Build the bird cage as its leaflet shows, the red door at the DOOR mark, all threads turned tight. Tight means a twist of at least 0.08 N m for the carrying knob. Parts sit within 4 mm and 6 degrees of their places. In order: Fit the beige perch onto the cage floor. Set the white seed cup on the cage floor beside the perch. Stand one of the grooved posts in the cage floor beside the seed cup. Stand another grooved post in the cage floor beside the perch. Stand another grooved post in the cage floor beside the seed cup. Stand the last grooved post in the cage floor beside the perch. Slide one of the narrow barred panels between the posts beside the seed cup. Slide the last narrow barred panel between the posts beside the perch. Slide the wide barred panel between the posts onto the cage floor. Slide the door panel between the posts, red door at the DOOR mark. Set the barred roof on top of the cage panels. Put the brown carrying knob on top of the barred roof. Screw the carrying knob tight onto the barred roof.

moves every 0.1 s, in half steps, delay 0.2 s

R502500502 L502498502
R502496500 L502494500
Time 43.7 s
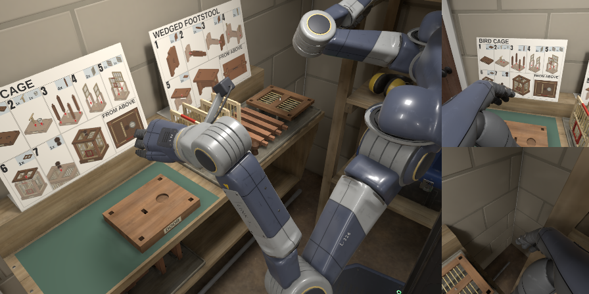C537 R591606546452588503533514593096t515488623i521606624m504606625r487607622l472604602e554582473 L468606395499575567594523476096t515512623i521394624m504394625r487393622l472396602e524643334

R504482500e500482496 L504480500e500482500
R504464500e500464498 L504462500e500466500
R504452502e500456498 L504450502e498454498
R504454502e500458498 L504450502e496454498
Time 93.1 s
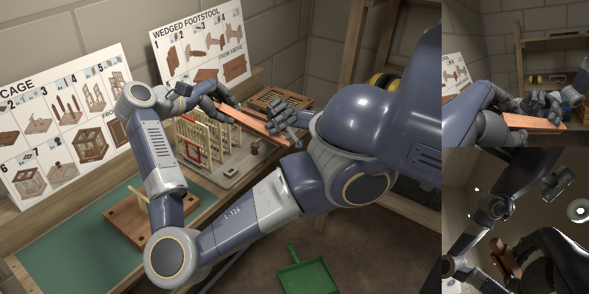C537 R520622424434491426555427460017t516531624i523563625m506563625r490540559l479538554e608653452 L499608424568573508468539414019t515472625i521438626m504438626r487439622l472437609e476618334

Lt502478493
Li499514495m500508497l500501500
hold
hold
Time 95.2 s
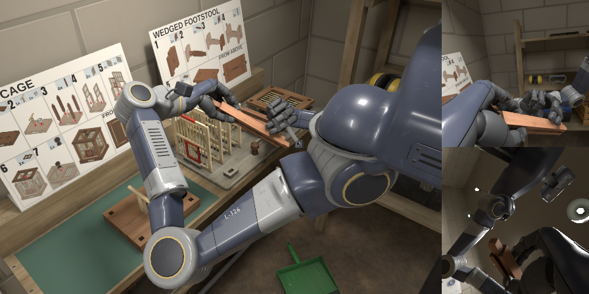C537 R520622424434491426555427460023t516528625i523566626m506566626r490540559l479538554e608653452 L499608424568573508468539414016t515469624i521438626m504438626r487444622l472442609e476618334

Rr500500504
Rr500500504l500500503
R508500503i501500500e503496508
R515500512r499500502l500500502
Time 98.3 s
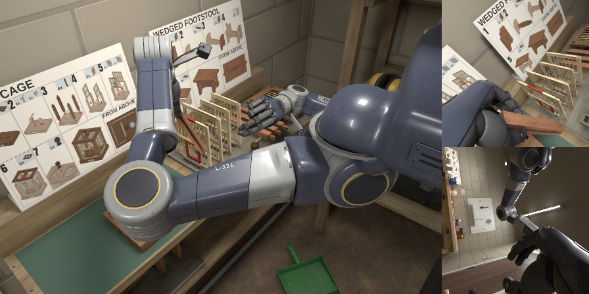C537 R504631437410528466509436424026t515527624i524567626m506567625r490540566l478539560e614653452 L462613439509599506536502407016t515469624i521438626m504438626r487444622l472442609e467587335

R433518506527544479500 L440526531480456530500
R441514505522538482500 L448546528483462528500
R455508503516530488500 L463566520485472520500
R470504500511520493500 L478576512491482511500e503522545
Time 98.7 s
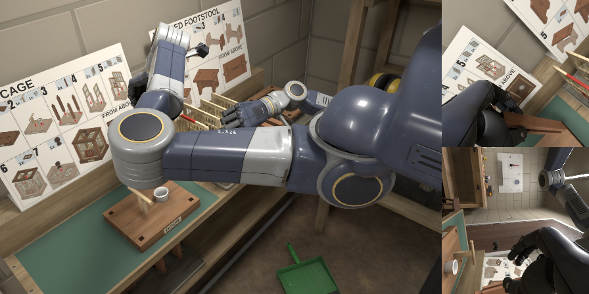C537 R489636440411546504472454415026t515527624i524567626m506567625r490540566l478539560e611651456 L448617446487599490564501423016t515469624i521438626m504438626r487444622l472442609e467575349

R486502496506510497500e489488511 L492568503495492505500e499524522
R498500498e497490506 L500548498
L506524499
L504508498
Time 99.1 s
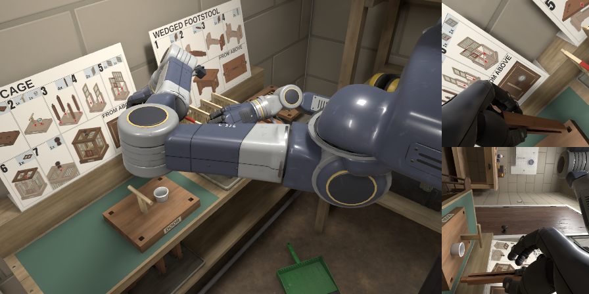C537 R483637441415550518460462417026t515527624i524567626m506567625r490540566l478539560e607648460 L442632448481597482572502431016t515469624i521438626m504438626r487444622l472442609e467578359

hold
L502498498
hold
hold
hold
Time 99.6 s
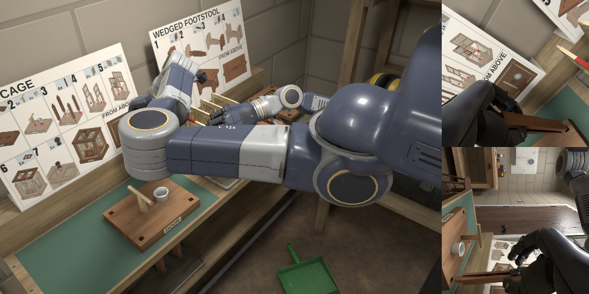C537 R483637442415550518460462417026t515527624i524567626m506567625r490540566l478539560e607648460 L443634448481597483572502430016t515469624i521438626m504438626r487444622l472442609e467580359

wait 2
L502500500
L502504498
L502508498
L502510498
L502510498
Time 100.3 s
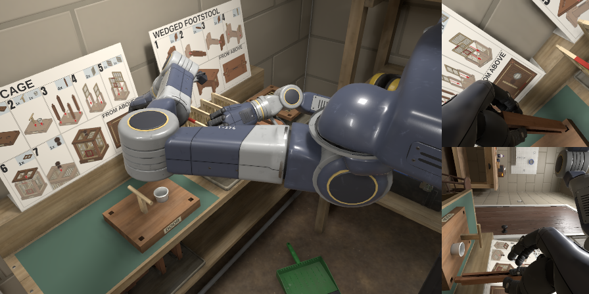C537 R483637441415550518460462417026t515527624i524567626m506567625r490540566l478539560e607648460 L443635448481597483572502430016t515469624i521438626m504438626r487444622l472442609e467580359

L502508498
L502508500
L502510500
L502510498
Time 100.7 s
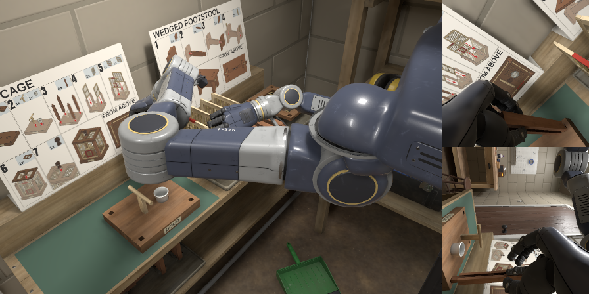C537 R483637441415550518460462417026t515527624i524567626m506567625r490540566l478539560e607648460 L443637448481597483572502430016t515469624i521438626m504438626r487444622l472442609e467581359

L502508498
L502508498
L502510500
L502510500
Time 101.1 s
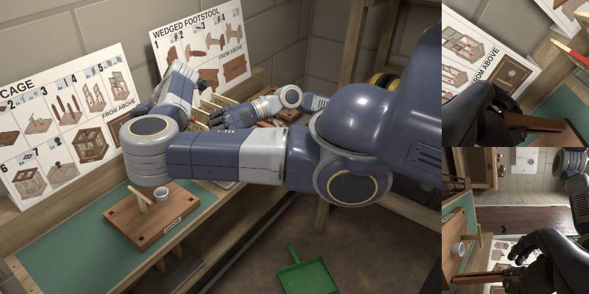C537 R483637441415550518460462417026t515527624i524567626m506567625r490540566l478539560e607648460 L442640448481597483572502430016t515469624i521438626m504438626r487444622l472442609e467583359

L504508498
L504504498
hold
hold
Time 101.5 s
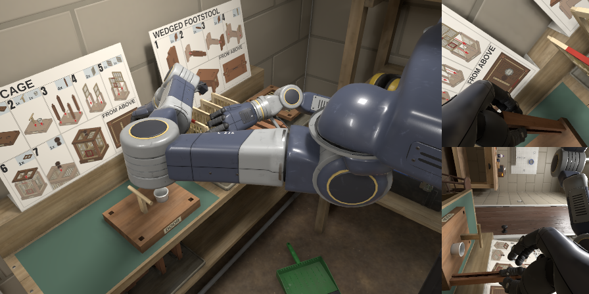C537 R483637441415550518460462417026t515527624i524567626m506567625r490540566l478539560e607648460 L443642448481597483572502430016t515469624i521438626m504438626r487444622l472442609e467584359

R513502508501502494500 Lt501486496i500509497m500505498
R528504519503504488500 Lt500497499i500502499m500501499
R544506535506506485500 Lt500501500i500499500m500499500r500499500l500499500
R559512547507506479500 Lt500502500i500498500m500498500r500497500l500497500
R572516557506508470500 Lt500503500i500497500m500497500r500496500l500496500
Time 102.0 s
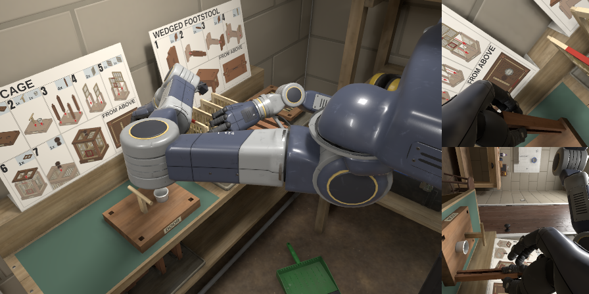C537 R486638444418553520457465417026t515527624i524567626m506567625r490540566l478539560e608648460 L443642448481597483572502430017t515469624i521437626m504438626r487444622l472442609e467584359

R579516566508510467500 L502498500t500505500i500495500m500494500r500492500l500493500
R583518568508510465500 L504488500t500508500i500492500m500492500r500486500l500490500
R582518570508510463500e530476534 L506474503t500506500i500494500l500491500
R582520570508512465500e530472538 L509462505t500503500l501491500
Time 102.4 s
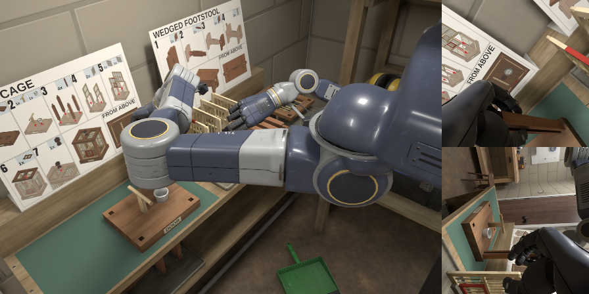C537 R501642456431567528446479418026t515527624i524567626m506567625r490540566l478539560e616648462 L443642448481597483572502430024t515473624i521434626m504434626r487439622l472438609e467584359

R578522572508512465500e528474534 L511456507e503474510
R567528578508510467500e523474531 L509460505
R550536587508508471500e517472528 L508470503
R525546592507506479500e505476527 L504486500
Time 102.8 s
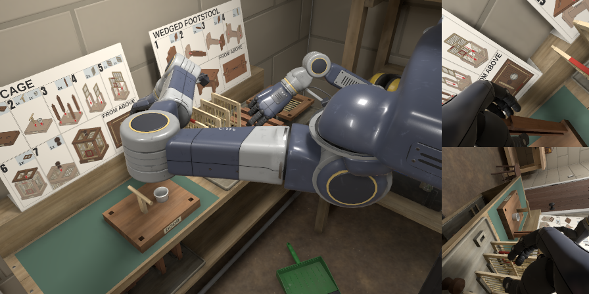C537 R520647472454581537437499423026t515527624i524567626m506567625r490540566l478539560e623643468 L444635449481597483572502430036t515478624i521428626m504428626r487428622l473427609e468580360

R503550591504504486500
R486548581503502492500 L500498498
R478542566
R482530548
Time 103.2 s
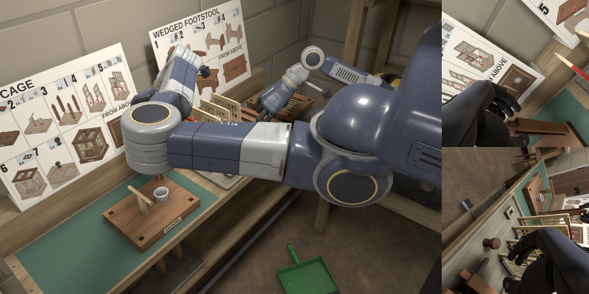C537 R527657492470586542434513426026t515527624i524567626m506567625r490540566l478539560e625638473 L445632450481597483572502430036t515478624i521428626m504428626r487427622l473426609e468578361

R488520531
R494510513
hold
R500498498
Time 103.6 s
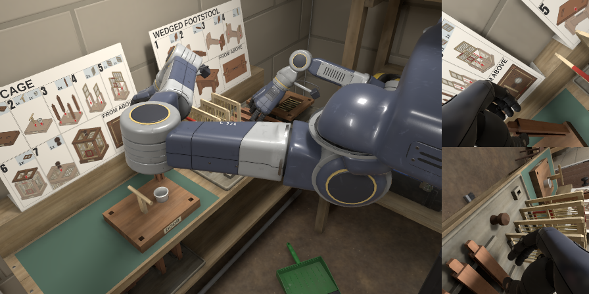C537 R523665504471586542434514426026t515527624i524567626m506567625r490540566l478539560e621636476 L445631450481597483572502430036t515478624i521428626m504428626r487427622l473426609e468578361

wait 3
L500500498
R500496498
hold
hold
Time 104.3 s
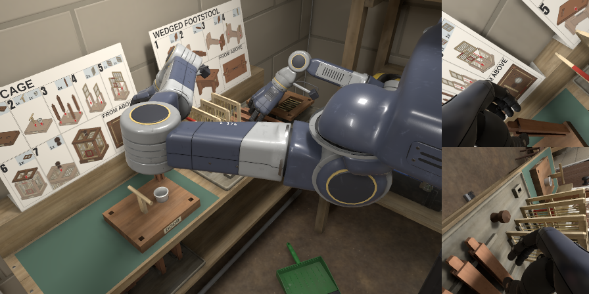C537 R522665504471586543434514426026t515527624i524567626m506567625r490540566l478539560e620636476 L445631450481597483572502430036t515478624i521428626m504428626r487427622l473426609e468578361

hold
R496512502
R491526505500498500500
R489536507
R487540507500498500500
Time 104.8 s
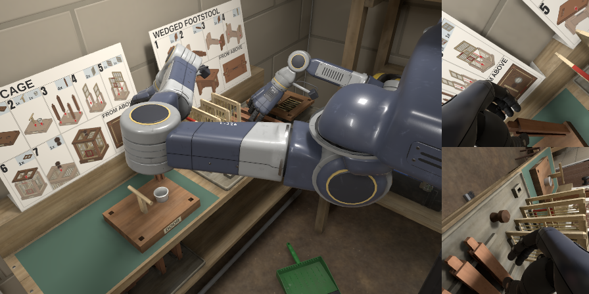C537 R522666505471586543434514426026t515527624i524567626m506567625r490540566l478539560e620636476 L445631450481597483572502430036t515478624i521428626m504428626r487427622l473426609e468578361

R492536501
R498526498498500502500
R498518496 L502498496
R498514496498500502500
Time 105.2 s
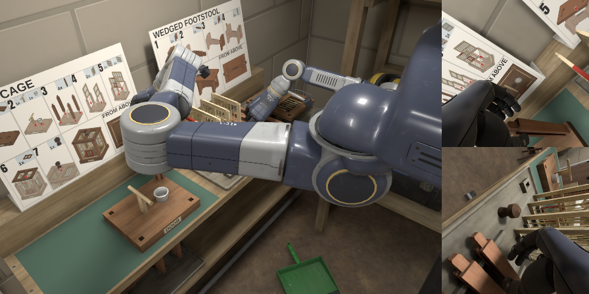C537 R519674506470586542435514425026t515527624i524567626m506567625r490540566l478539560e617637475 L445631450481597483572502430036t515478624i521428626m504428626r487427622l473426609e468578361

hold
hold
R502498498
hold
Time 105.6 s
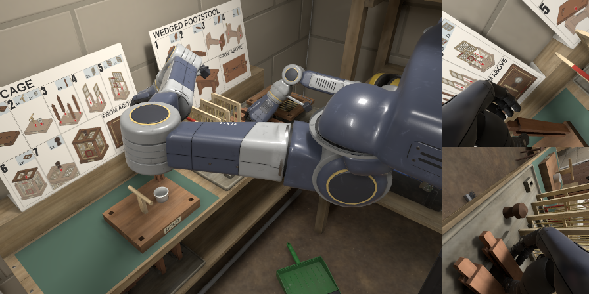C537 R519678506469586541435512425026t515526624i524567626m506567625r490540566l478539560e617639474 L445631449481597483572502430036t515478624i521428626m504428626r487427622l473426609e468578361

Rt500505500i500494500m500496500
Ri500493500m500495500
Rt500505500i500493500m500495500
Rt500500499i499498499m500495500
Rm500494500
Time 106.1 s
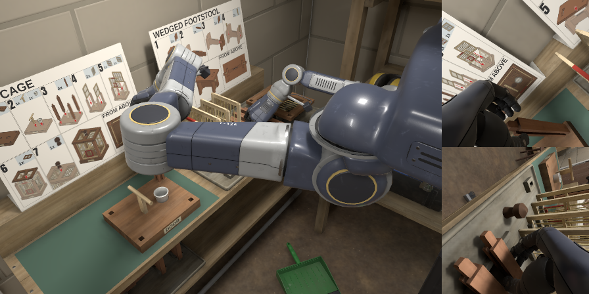C537 R519678506469586541435512425020t515529625i524564626m506564626r490540566l478539560e617639473 L445631450481597483572502430036t515478624i521428626m504428626r487427622l473426609e468578361

Rt501511497i499493498m500497498r500500499l501500499
Rt502521494i499489497m500495496r500500497l501500497
Rt503527491i498487496m499492495
Rt503525492i498487496m499490496r500500497l501500497
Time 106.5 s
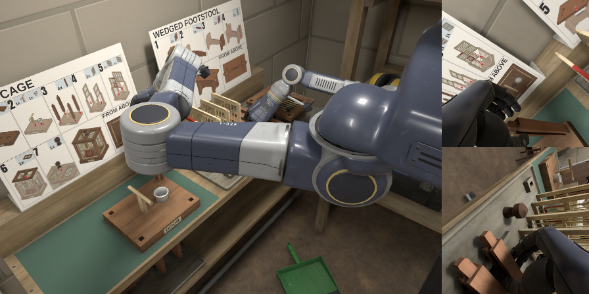C537 R519678506469586541435512425018t515528624i524562626m506561626r490540566l479539560e617639473 L445631450481597483572502430036t515478624i521428626m504428626r487427622l473426609e468578361

Rt503522493i498487496m499489495r500500497l501500497
hold
Rr500500497l500500498
Rm500489495r500500497l500500498
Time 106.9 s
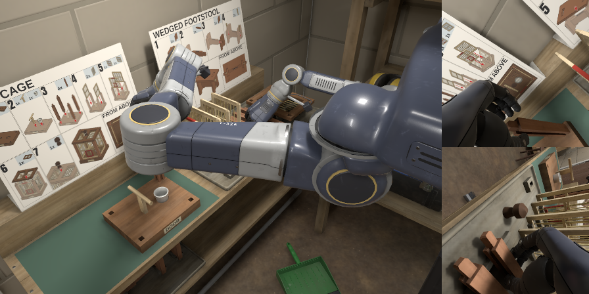C537 R519678506469586541435512425016t514531624i524561626m506562625r490540562l479539556e617639473 L445631450481597483572502430036t515478624i521428626m504428626r487427622l473426609e468578361

Rl501499500
Rt503523492l501499500
hold
hold
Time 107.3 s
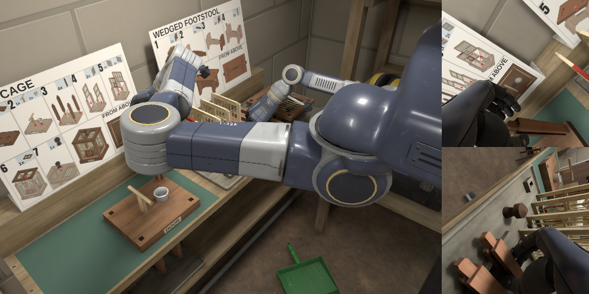C537 R519678506469586541435512425016t514531624i524561626m507562625r490540559l479539554e617639474 L445631450481597483572502430036t515478624i521428626m504428626r487427622l473426609e468578361

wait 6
R502482498 L505484495
R506462497e504486515 L511466489
R513440493502498500500e510480517 L520446480502500498500
R518422486506496501500e514482516 L529428475505502495500
R528412469514492504500e525488509 L538414466510504487500
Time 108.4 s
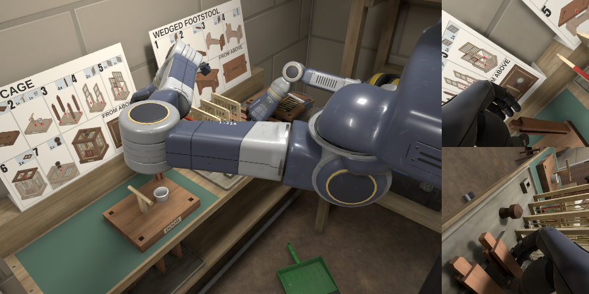C537 R519674506469586541435512425016t514531624i524561626m507562625r490540559l479538554e618637475 L446628449481597483572502430036t515478624i521428626m504428626r487427622l473426609e468576360

R538410454524488505500 L547410459517506478500
R542416434536482506500 L552412456524508469500
R537424422543478509500 L554418454527510461500e500512430
R522428418547474510500 L556424454529512455500e502524432
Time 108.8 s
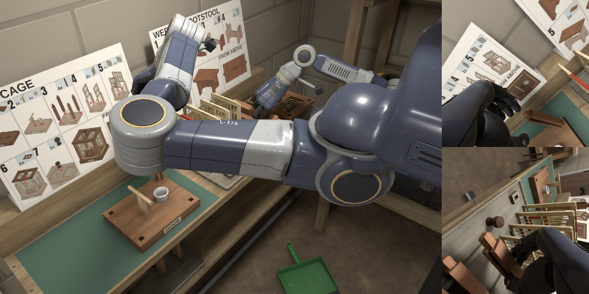C537 R525656500465581548439519423016t514531624i524561626m507562625r490540559l479538554e624635476 L454611442490599491570501429036t515478624i521428626m504428626r487427622l473426609e467570350

R506432418547474510500 L556428456531514455500e503536440
R489438420547474510500 L549436461529512461500
R475442423547474510500 L542448469524510467500
R463446423549474510500 L531462477517506474500
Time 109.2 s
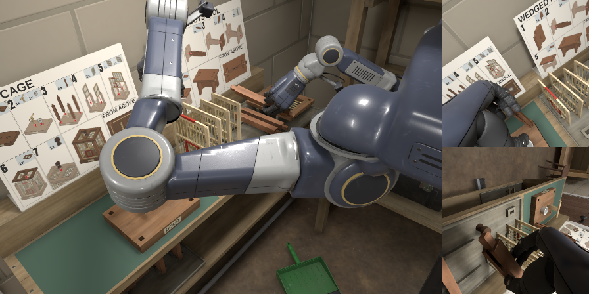C537 R529639483449558564451542424016t514531624i524561626m507562625r490540559l479538554e629636475 L467594433520597512563497422036t515478624i521428626m504428626r487427622l473426609e468575334

R453450424549474510500 L522474484510504481500
R444452425547474510500 L513486491505504491500
R438452426547474510500 L504494496502502496500
R436452426549474512500
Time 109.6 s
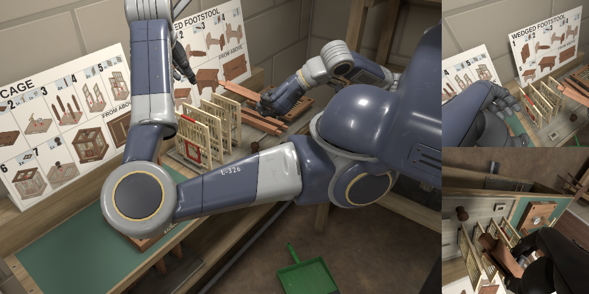C537 R520626467433528569462566435016t514531624i524561626m507562625r490540559l479538554e618630482 L475584429539589523558496419036t515478624i521428626m504428626r487427622l473426609e468581329

R440454428547474512500
R446456433543476509500
R452462444537480508500
R467472460528484505500
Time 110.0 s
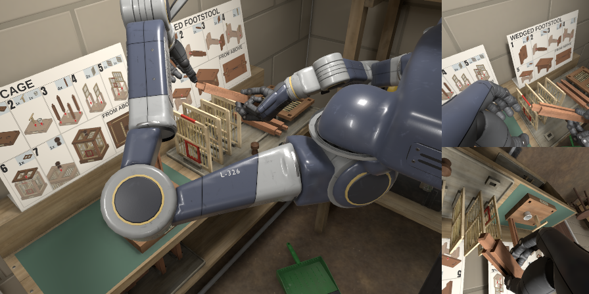C537 R505614450419499559467583456016t514531624i524561626m507562625r490540559l479538554e595620485 L475584428541588524557496418036t515478624i521428626m504428626r487427622l473426609e469582329

R479480473520488504500
R491488487
R500496496
hold
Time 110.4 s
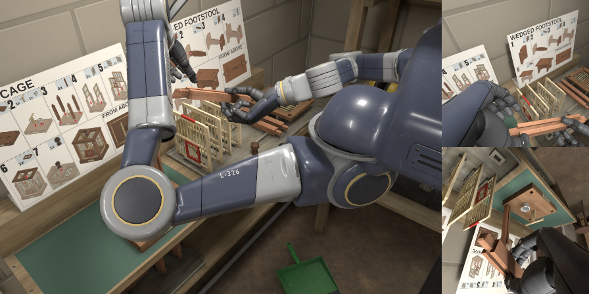C537 R496607440413483547467590472016t514531624i524561626m507562625r490540559l479538554e583612484 L475584428541588524557496418036t515478624i521428626m504428626r487427622l473426609e469582329

hold
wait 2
R506500501 L506498501
hold
hold
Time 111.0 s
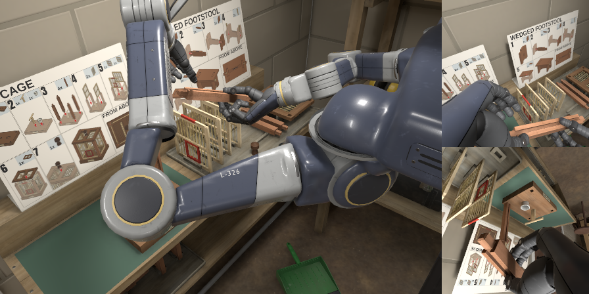C537 R496607440413483546467590472016t514531624i524561626m507562625r490540559l479538554e582612484 L475584428541588524557496418036t515478624i521428626m504428626r487427622l473426609e469582329

R502498500
hold
L504502500
L508514499506500499500
L514530500512502497500
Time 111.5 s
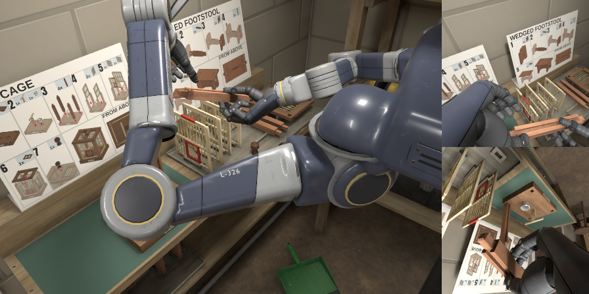C537 R496607440413483546467590472016t514531624i524561626m507562625r490540559l479538554e583612484 L475584428541588524557496418036t515478624i521428626m504428626r487427622l473426609e468582329

L520542502514502498500e509554479
L525550507514502498500e510554481
L523542509
L519530510
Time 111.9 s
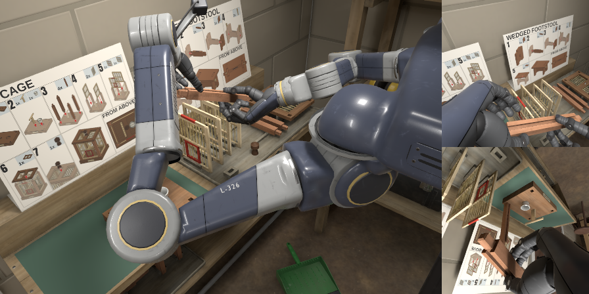C537 R496607440413483546467590472016t514531624i524561626m507562625r490540559l479538554e583612484 L478591429543585531556502417036t515478624i521428626m504428626r487427622l473426609e470590326

L511514507
hold
hold
hold
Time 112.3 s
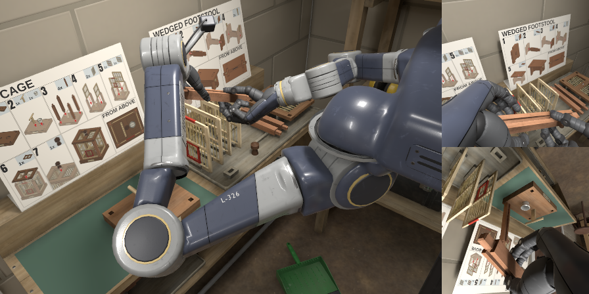C537 R496607440413483546467590472016t514531624i524561626m507562625r490540559l479538554e582612484 L481597431544584533556503417036t515478624i521428626m504428626r487427622l473426609e471596325

hold
Lt500496500i500505500m500505500r500504500l500503500
Lt500495500i500506500m500506500r500505500l500504500
L504500500t500495500i500506500m500506500r500505500l500504500
Lt500496500i500506500m500506500r500505500l500505500
Lt500496500i500506500m500506500r500505500l500505500
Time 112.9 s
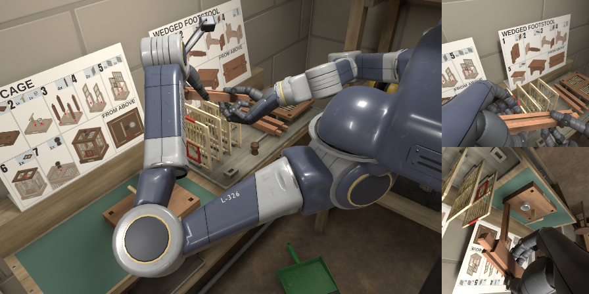C537 R496607440413483546467590472016t514531624i524561626m507562625r490540559l479538554e582612484 L481597431544584533556503417027t515475624i521433626m504432626r487431622l473429609e471596325

Lt500496500i500506500m500506500r500505500l500505500
Lt500501500i500502499m500506499r500505500l500505500
Lt501492498i500505498m500502498r500507500l500508500
Lt502483495i499508497m500503498
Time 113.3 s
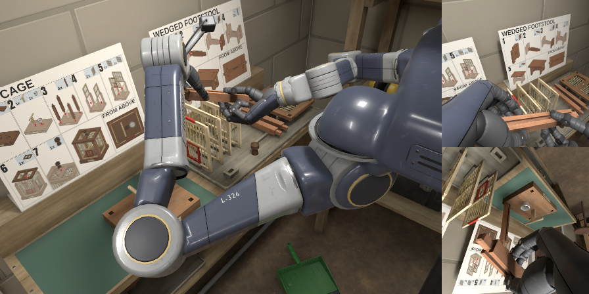C537 R496607440413483546467590472016t514531624i524561626m507562625r490540559l479538554e582612484 L481597431544584533556503417019t515472625i521438626m504438626r487437622l473435609e471596325

Lt502475492i499511497m501504498
Lt502478492i499511496m501506497
Lt502479493i500514496m501508497r500501500l500501500
hold
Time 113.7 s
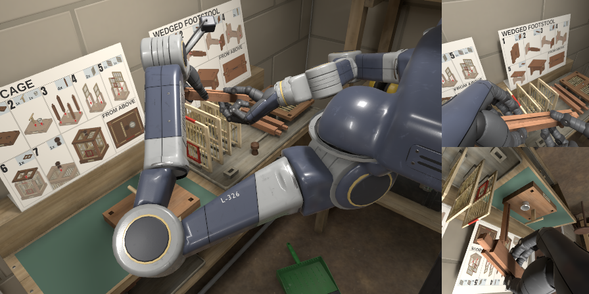C537 R496607440413483546467590472016t514531624i524561626m507562625r490540559l479538554e582612484 L481597431544584533556503417017t515469624i521438626m504437626r487443622l473442609e471596325

hold
hold
Ll500499500
Li499512496
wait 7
Rt502512497i499494498m500494498
Rt499500500i500499500m500499500
Rt500499500i500502500m500501500
Rt500498500i500503500m500503500
Rt500497500i500504500m500504500
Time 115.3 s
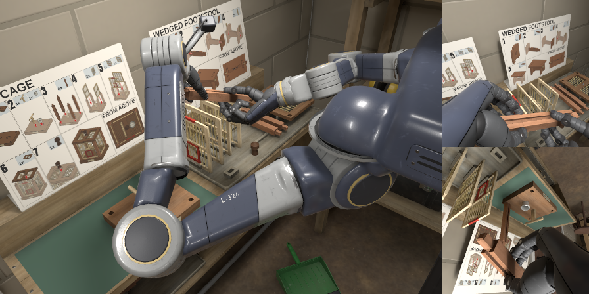C537 R496607440413483546467590472018t514529624i525562626m507563626r490540559l479538554e582612484 L481597431544584533556503417017t515469624i522438626m504438626r487444622l472442609e471596325

Rt501493500i500510500m500508500r500500502l500500501
Rt501494500i499507500l500500502
Rt501497500i499504499m499504500r500501504l500501504
Rr500501504
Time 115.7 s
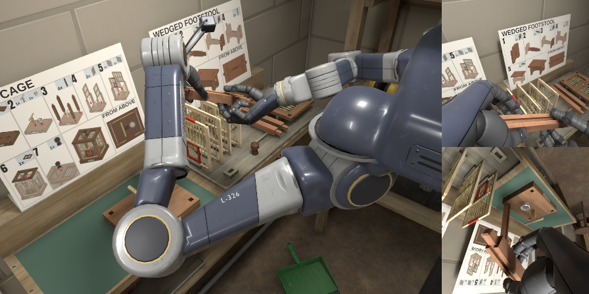C537 R496607440413483546467590472030t514524624i525569626m507569626r490540560l479538554e582612484 L481597431544584533556503417017t515469624i522438626m504438626r487444622l472442609e471596325

Rl500500503
R508500497r500500502l500500502
R519502492r499500502
R530504485
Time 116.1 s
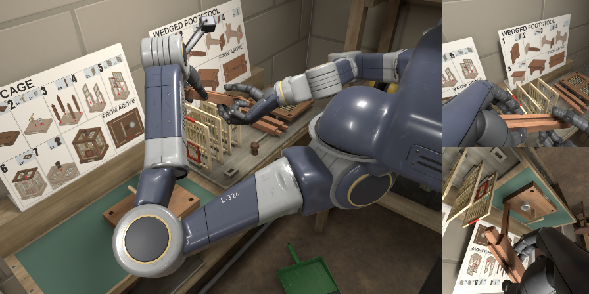C537 R496607440413483546467590472033t515523624i524571625m506571626r491540564l479539558e582612484 L481597431544584533556503417017t515469624i522438626m504438626r487444622l472442609e471596325

R539506480
R541506481r500500501
R534504484
R521504490
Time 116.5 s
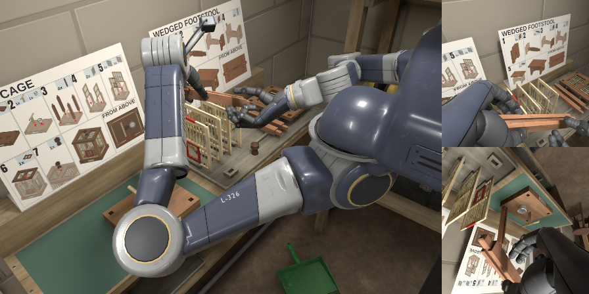C537 R503608437413483546467590472033t515523624i524571625m506571626r490540565l479539559e583613484 L481597431544584533556503417017t515469624i522438626m504438626r487444622l472442609e471596325

R511502495 L502498500
hold
L504498500502500500500
hold
